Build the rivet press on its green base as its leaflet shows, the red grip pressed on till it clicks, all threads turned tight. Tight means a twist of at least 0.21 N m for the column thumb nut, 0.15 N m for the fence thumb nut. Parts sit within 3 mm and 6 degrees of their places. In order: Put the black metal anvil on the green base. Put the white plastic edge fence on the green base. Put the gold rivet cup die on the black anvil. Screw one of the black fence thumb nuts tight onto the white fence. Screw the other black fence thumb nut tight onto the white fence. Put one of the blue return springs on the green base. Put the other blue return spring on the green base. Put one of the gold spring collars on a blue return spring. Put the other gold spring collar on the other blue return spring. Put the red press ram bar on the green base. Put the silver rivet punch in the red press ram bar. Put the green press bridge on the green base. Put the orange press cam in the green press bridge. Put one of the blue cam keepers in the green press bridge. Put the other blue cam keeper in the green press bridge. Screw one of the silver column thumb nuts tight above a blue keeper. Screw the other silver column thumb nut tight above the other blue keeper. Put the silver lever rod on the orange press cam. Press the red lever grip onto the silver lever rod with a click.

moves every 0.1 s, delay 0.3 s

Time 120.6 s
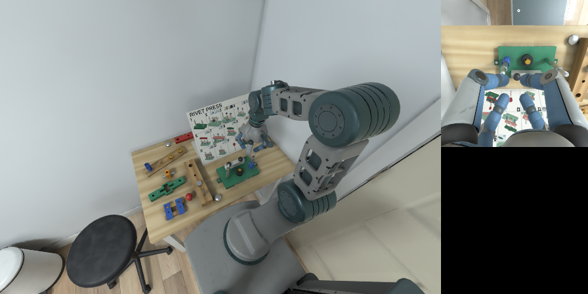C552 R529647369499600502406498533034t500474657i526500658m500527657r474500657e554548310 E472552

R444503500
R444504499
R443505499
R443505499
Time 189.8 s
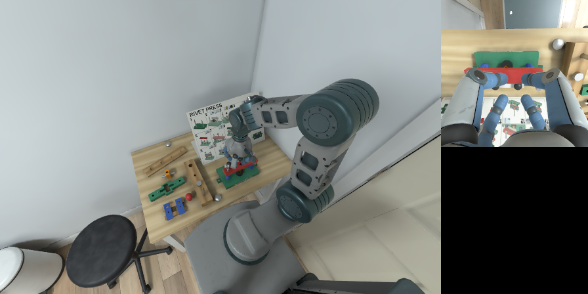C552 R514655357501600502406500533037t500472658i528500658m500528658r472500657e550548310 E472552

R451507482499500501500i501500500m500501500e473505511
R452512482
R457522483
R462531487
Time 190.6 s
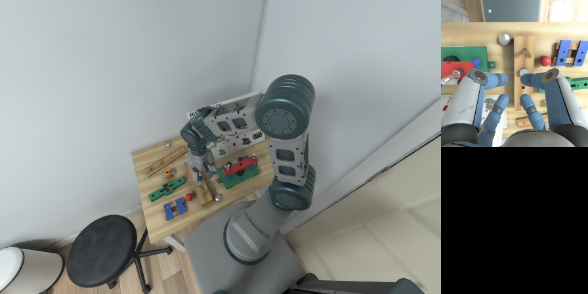C552 R478664344501600500406501533037t500472658i528500657m500528658r472500658e526554321 E472552

R500512500
hold
hold
hold
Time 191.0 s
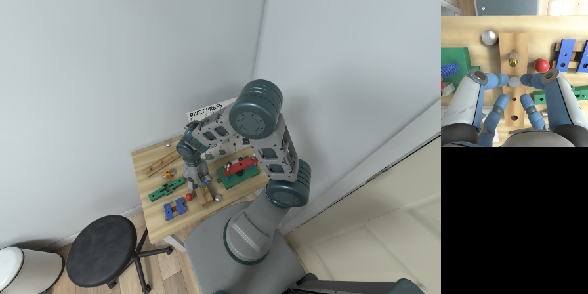C552 R475677343501600500406501533037t500472658i528500657m500528658r472500658e518558324 E472552

R501506501
R501512501
R500515500
R500512500
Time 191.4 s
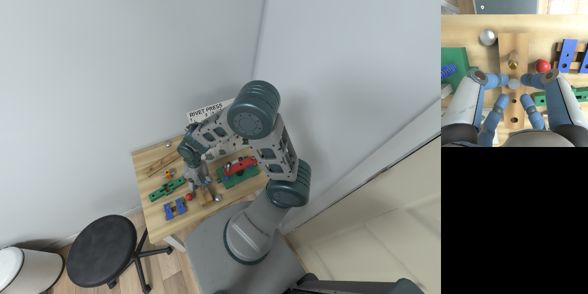C552 R475678343500600500406500533037t500472658i528500657m500528658r472500658e518558324 E472552

R500507500
hold
R500501500
hold
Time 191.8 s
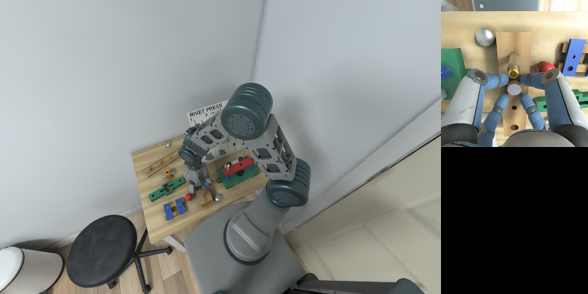C552 R475683344500600500406500533037t500472658i528500657m500528657r472500658e515560326 E472552

hold
Rt500506500i495500500m500495500r505500500
hold
Rt500506500i495500500m500495500r505500500
Rt500506500i495500500m500495500r505500500
Rt500506500i495500500m500495500r505500500
Rt500501500i495500500m500495500r505500500
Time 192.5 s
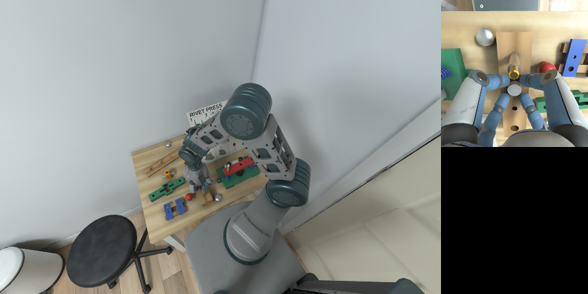C552 R475683344500600500406500533028t500477658i524500657m500524658r476500658e515560326 E472552

Rt500503498i497500498m500496498r504500498
Rt500508496i491500495m500490495r510500495
Rt500512494i485500492m500485492r515500492
Rt500512494i483500491m500483491r517500491
Ri484500492
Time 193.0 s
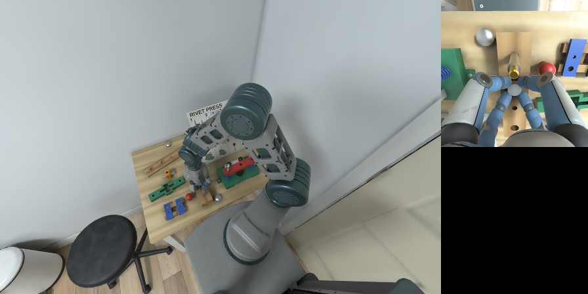C552 R475683344500600500406500533022t500480658i521500658m500521658r479500658e515560326 E472552

Rr516500492
Rt500511495
hold
hold
R500491500
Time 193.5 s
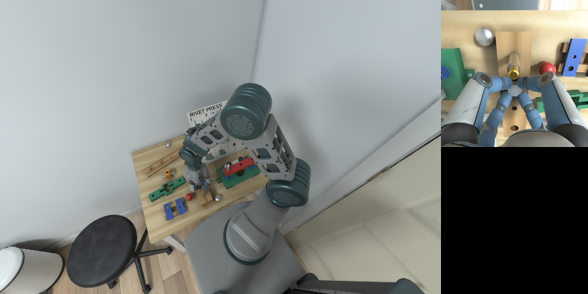C552 R475683344500600500406500533020t500481657i520500657m500521657r480500657e515560326 E472552

R500481500
R500469501e521489490
R503463503
R511462511
R520467521
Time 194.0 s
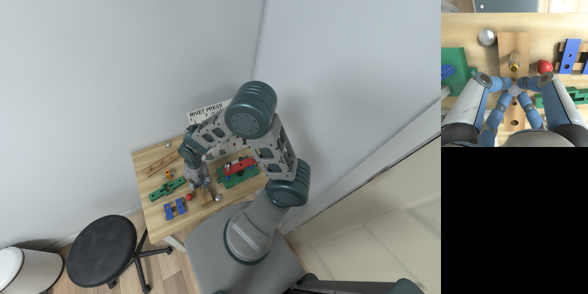C552 R475676344500600500406500533020t500481657i520500657m500521657r480500657e520557323 E472552

R529475529
R534481532
R539484531
R542485527500500500500
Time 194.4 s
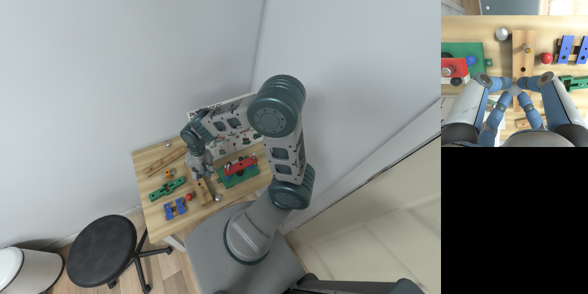C552 R483662351500600500406500533020t500481657i520500657m500521657r480500657e532552321 E472552

R546485519
R549485512
R550487504
R550490499
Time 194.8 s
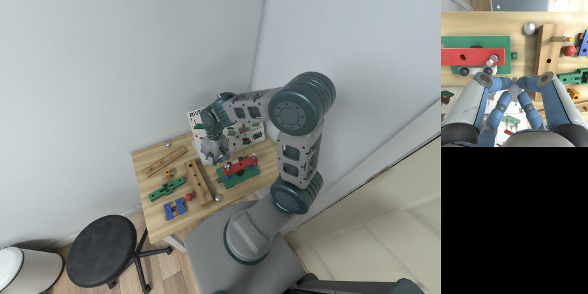C552 R501655362499600500406499533020t500481657i520500657m500521657r480500657e542550318 E472552

R543499497
R534508497
R520515498
R508516499
